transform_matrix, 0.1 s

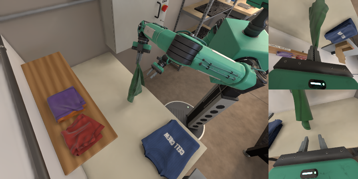R 525 -24 948, 57 69 -45, 77 -64 0, 36. L 623 131 1214, 7 58 -81, -98 19 5, 2. Base. Camera 553 746 1776, 7 -58 -81, -98 -20 5
right matrix: 0.287 0.771 0.569 0.525 0.344 -0.637 0.690 -0.024 0.894 -0.002 -0.447 0.948; gripper: 0.036
left matrix: -0.182 -0.981 0.072 0.623 -0.790 0.189 0.584 0.131 -0.586 0.049 -0.809 1.214; gripper: 0.002
base: 0.000 0.000 0.000

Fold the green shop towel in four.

right matrix: 0.277 0.771 0.574 0.527 0.339 -0.637 0.692 -0.025 0.899 0.003 -0.438 0.950; gripper: 0.039
left matrix: -0.090 -0.996 -0.009 0.625 -0.820 0.069 0.569 0.130 -0.566 0.059 -0.823 1.214; gripper: 0.000
